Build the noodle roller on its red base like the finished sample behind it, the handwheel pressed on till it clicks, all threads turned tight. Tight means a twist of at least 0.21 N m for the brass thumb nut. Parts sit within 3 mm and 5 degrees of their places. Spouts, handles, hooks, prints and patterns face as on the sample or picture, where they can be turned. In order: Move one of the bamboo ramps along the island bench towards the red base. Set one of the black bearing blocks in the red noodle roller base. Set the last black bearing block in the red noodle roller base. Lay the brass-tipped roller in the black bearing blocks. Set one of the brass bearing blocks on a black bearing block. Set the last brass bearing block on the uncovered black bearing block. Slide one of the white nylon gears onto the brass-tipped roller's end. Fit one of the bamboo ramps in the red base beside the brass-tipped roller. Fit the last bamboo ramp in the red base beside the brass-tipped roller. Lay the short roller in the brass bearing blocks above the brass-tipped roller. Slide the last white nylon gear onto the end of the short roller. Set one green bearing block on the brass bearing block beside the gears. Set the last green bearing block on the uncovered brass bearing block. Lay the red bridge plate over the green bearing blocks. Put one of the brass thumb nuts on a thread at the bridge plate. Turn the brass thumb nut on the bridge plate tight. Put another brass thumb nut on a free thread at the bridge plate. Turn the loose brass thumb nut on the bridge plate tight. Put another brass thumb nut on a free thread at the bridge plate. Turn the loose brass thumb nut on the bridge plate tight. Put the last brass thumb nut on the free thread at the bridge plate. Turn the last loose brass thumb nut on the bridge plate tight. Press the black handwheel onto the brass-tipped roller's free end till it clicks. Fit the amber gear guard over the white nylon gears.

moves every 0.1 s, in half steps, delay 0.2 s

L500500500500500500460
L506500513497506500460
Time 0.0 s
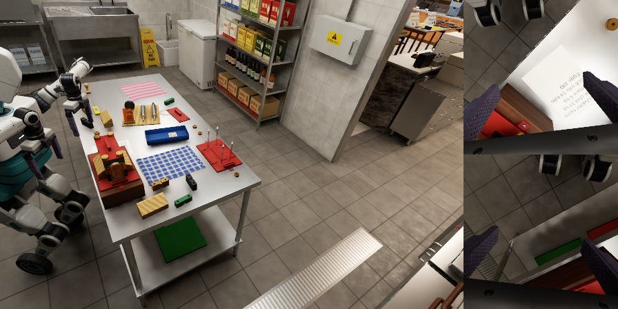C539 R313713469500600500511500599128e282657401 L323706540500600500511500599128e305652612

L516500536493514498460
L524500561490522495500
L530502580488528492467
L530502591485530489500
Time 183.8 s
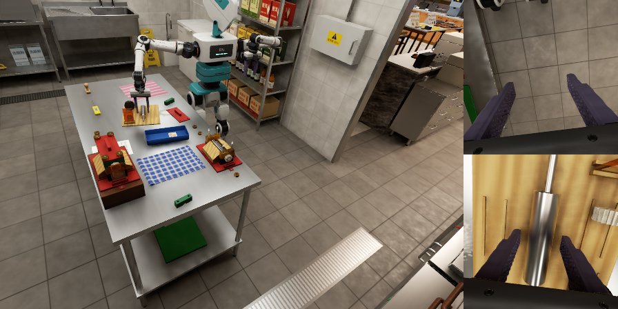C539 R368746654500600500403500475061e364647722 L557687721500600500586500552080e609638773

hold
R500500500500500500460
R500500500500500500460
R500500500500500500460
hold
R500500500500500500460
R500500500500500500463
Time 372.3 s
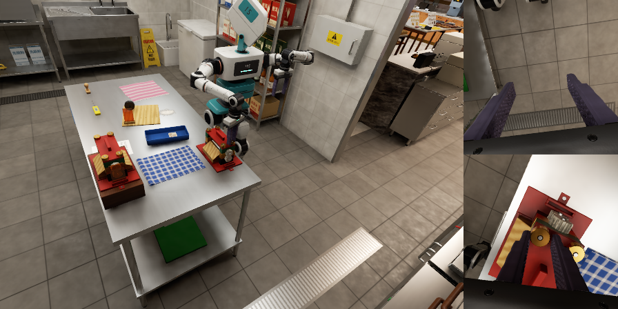C539 R523715539500600502435501424032e474651593 L601687648500600500585500552080e652638700

R488500526498502501500
R468500542500502500500
R463500540502502499500
R468498528502502499500
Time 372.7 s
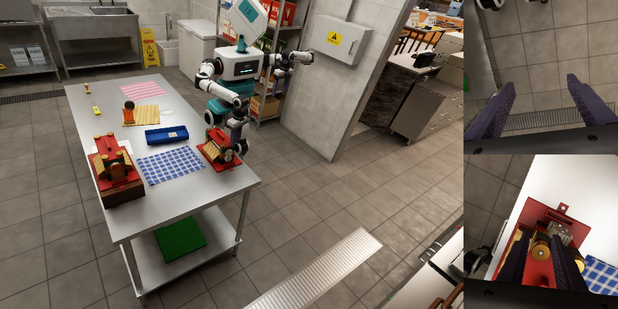C539 R524716538499600500433499425033e473651593 L601687648500600500585500552080e652638700

R489498502503502500500
R509500474
R531502462500502500500
R541502461498504501500
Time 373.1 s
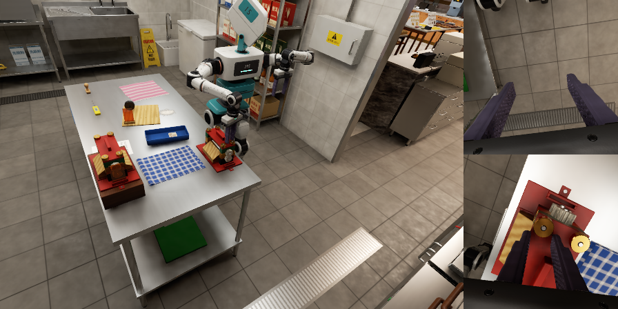C539 R518715542500600500432500427032e467651594 L601687648500600500585500552080e652638700

R531502478
R515502502499502498500
R490498525499502498500
R470498542500502500500
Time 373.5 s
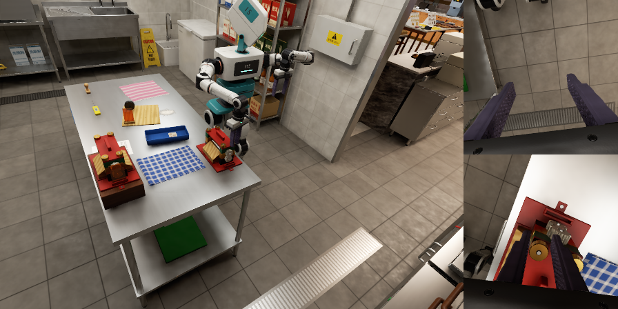C539 R525716537499600501431500428032e476651593 L601687648500600500585500552080e652638700

R465498545502502499500e437492510
R468498531502502499500
R489498502
R509500474501502502500
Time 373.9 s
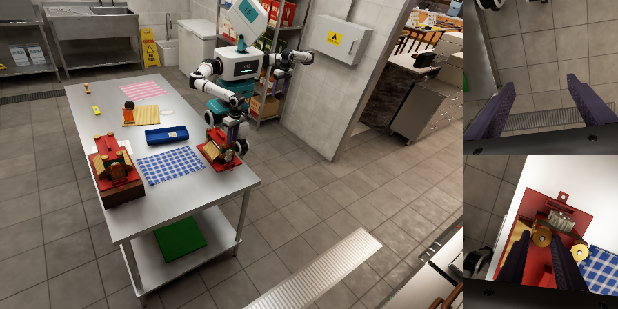C539 R519716543500600500430500429032e463650595 L601687648500600500585500552080e652638700

R529502461501504502500
R538502458500504500500
R530502476
R515502502500502500500
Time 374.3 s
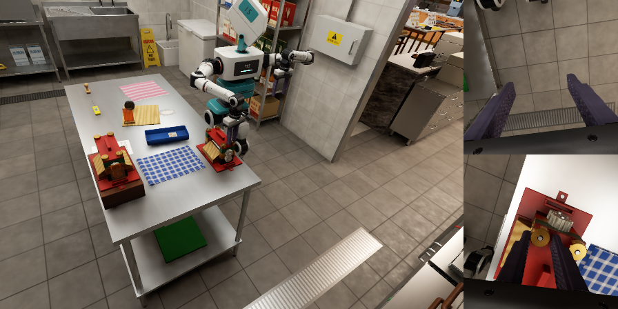C539 R523716539499600501428500430032e474650593 L601687648500600500585500552080e652638700

R491500529
R472498544500502500500
R466498546502504499500
R472498532
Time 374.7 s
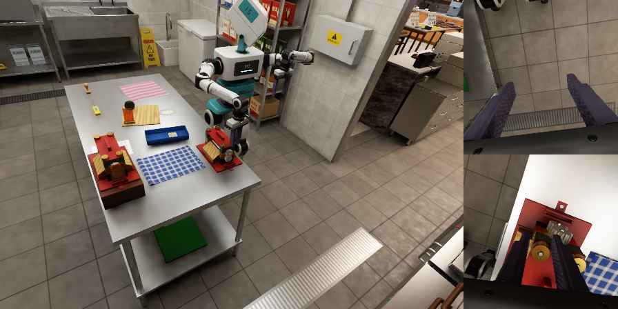C539 R523716539499600500427499431033e469650594 L601687648500600500585500552080e652638700

R488498505
R504498478500502500500
R516502478
R521502487
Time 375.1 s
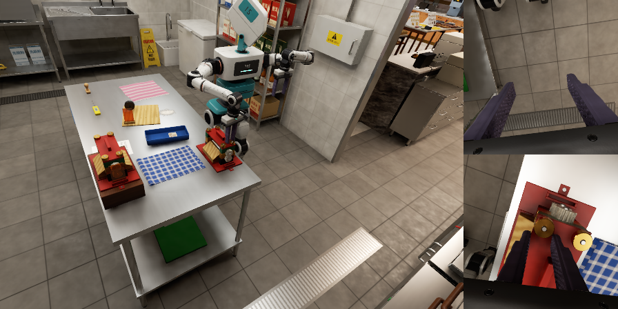C539 R519715543500600500426500433032e466650594 L601687648500600500585500552080e652638700

hold
R504500499
hold
R501500502500500500468
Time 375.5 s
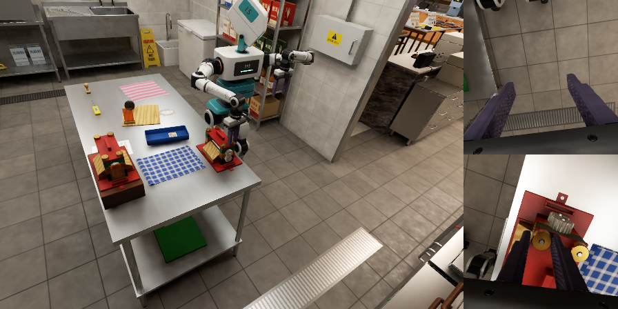C539 R522716540500600500426500433032e469651594 L601687648500600500585500552080e652638700

hold
hold
hold
hold
hold
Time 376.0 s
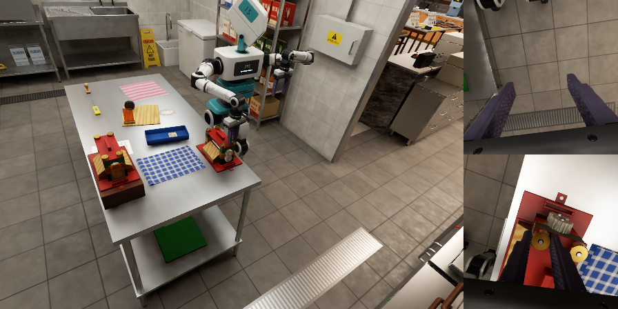C539 R521716540500600500426500433029e469650594 L601687648500600500585500552080e652638700

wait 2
R501500502500544500500
R501500502500590500500
R501500502500606500500
R500500500500486500500
hold
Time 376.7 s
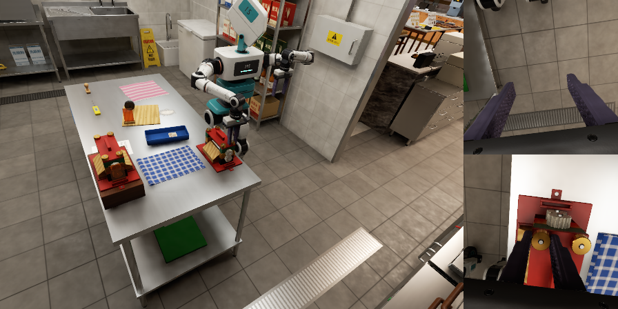C539 R522716540500600500405500468030e469651594 L601687648500600500585500552080e652638700

R500500500500474500500
hold
hold
hold
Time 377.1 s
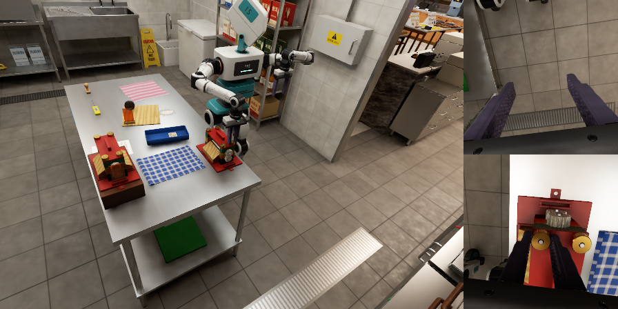C539 R521716540500600500411500454029e469651594 L601687648500600500585500552080e652638700

hold
R500500500500536500500
R500500500500574500500
R500500500500590500500
R500500500498582501500
R499500498498550501500
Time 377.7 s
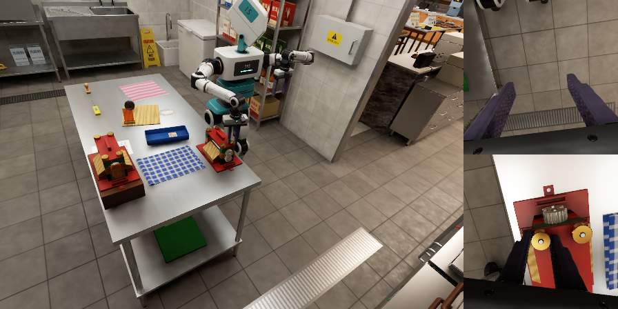C539 R522716540500600500400500495030e469651594 L601687648500600500585500552080e652638700

R499500498500516500500
hold
hold
hold
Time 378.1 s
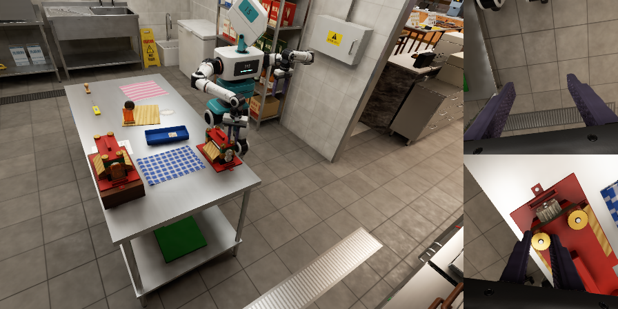C539 R522716540500600500401500516027e469651594 L601687648500600500585500552080e652638700

R499500498500504500513
hold
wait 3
R501500502500500500500
hold
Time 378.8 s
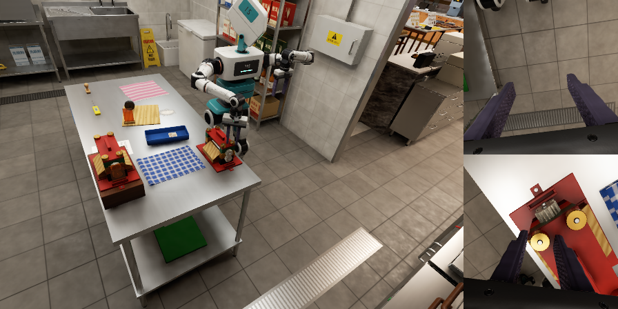C539 R521716540500600500402500518040e469651594 L601687648500600500585500552080e652638700

hold
hold
R500472500
R494446502500500500540
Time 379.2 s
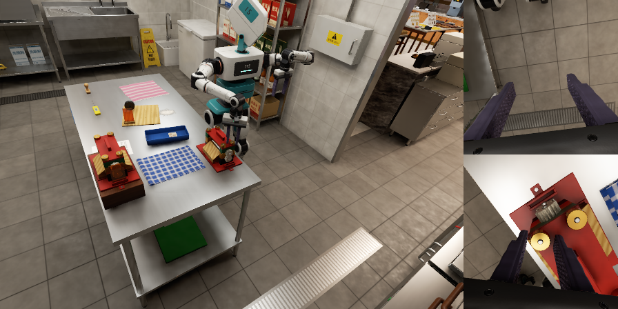C539 R522716540500600500402500518040e469651594 L601687648500600500585500552080e652638700

R465446515500496500540
R432460528500494500540
R410478534500492500540e408492528
R403490538500490500540e406496535
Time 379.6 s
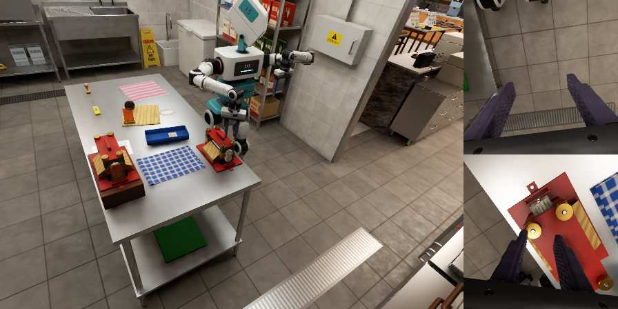C539 R514705543500600500401500515040e461647596 L601687648500600500585500552080e652638700

R401494539501492502534e410510540
R401496539503492500500e416512544
R401498539503490500500e420516549
R402498541501490502500
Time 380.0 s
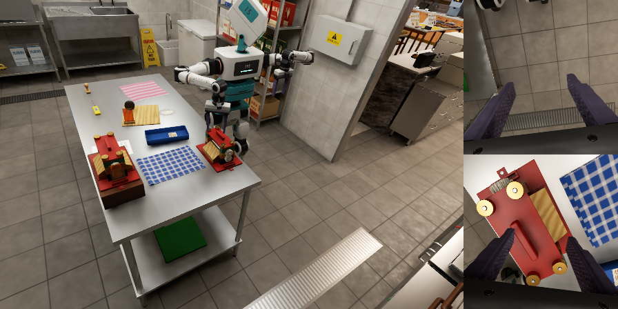C539 R495703550500600499400500509080e445648602 L601687648500600500585500552080e652638700

R401498539500492500500
R401500539500492500500
R403502538499492498500
R403506538497492500500
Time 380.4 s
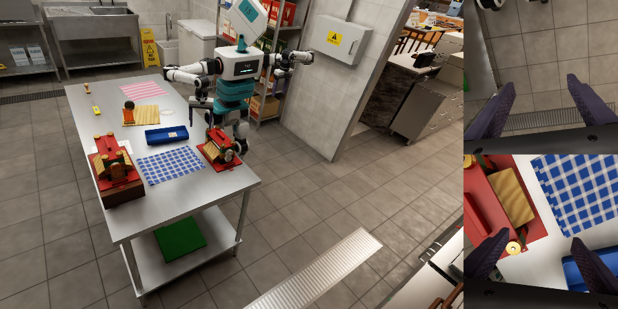C539 R470703560500600499400500501096e424654618 L601687648500600500585500552080e652638700

R401508536497492500500
R401508539500490500500
R401510539504490502500
R401512539505492503500e478530551
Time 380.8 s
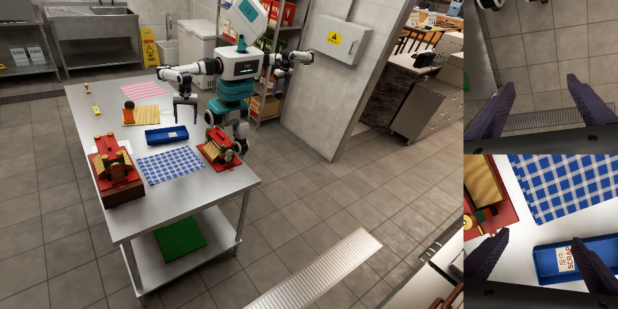C539 R451705568502600497400501496096e415659630 L601687648500600500585500552080e652638700

R401514539504492505500e480526553
R404518539503492503500e478506562
R402518541501492502500e479486564
R403518538501490502500e482476564
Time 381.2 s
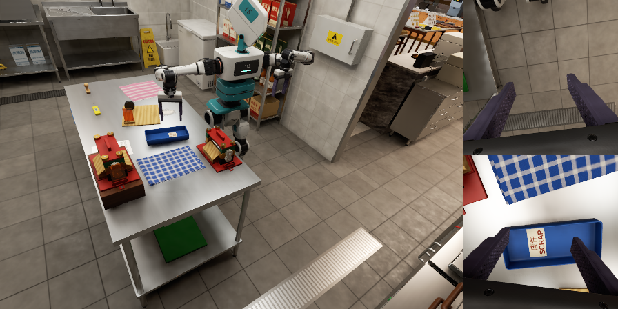C539 R426708577500600499401500488096e407664647 L601687648500600500585500552080e652638700

R403520538500490500500e485466561
R403520538500492500500e488472553
R404520536498492501500
R408524535500492503500
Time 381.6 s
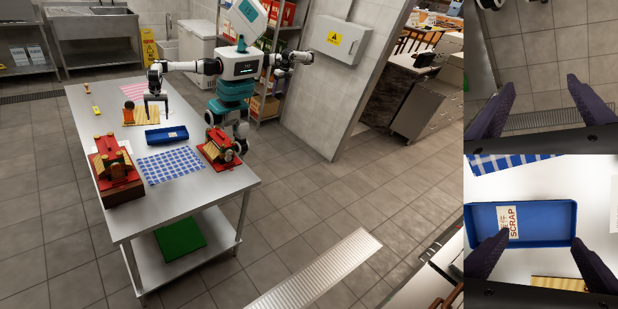C539 R404712586501600500402500481096e404659660 L601687648500600500585500552080e652638700

R423522531501494502500
R443516523500494500500
R470508511
R490502504
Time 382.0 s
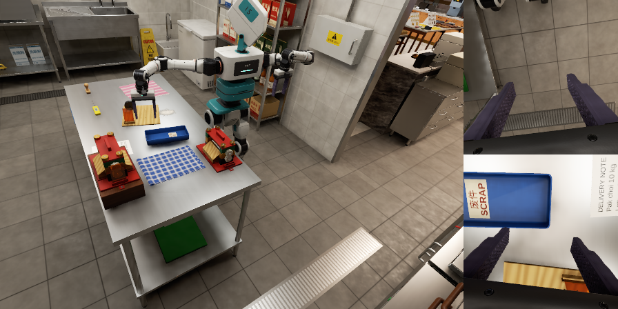C539 R388717592501600500403500476096e404658666 L601687648500600500585500552080e652638700

hold
hold
B498500500
B490500500
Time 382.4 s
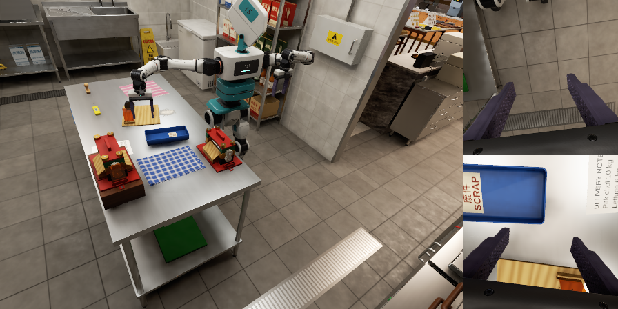C539 R386717593500600500403500475096e404658666 L601687648500600500585500552080e652638700

B479500500
B468500500
B459500500
B451500500
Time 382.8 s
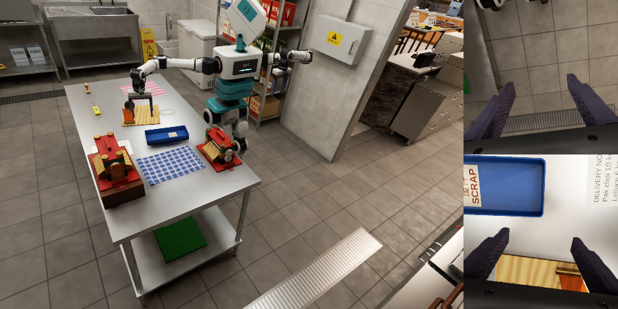C539 R382717600500600500403500475096e399658673 L597687655499600500585500552080e648638707

B445500500
B440500500
B436500500
B434500500
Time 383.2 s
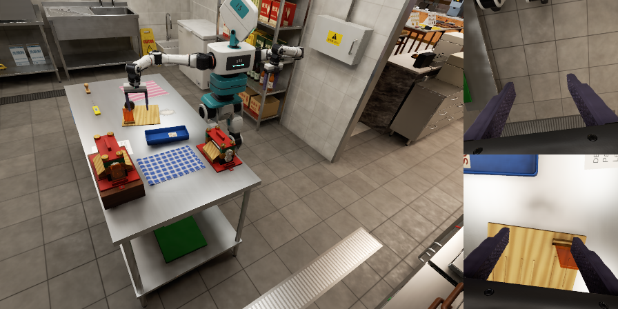C539 R372717617500600500403500475096e391658687 L586687673500600500585500552080e639638722

B435500500
B437500500
B441500500
B446500500
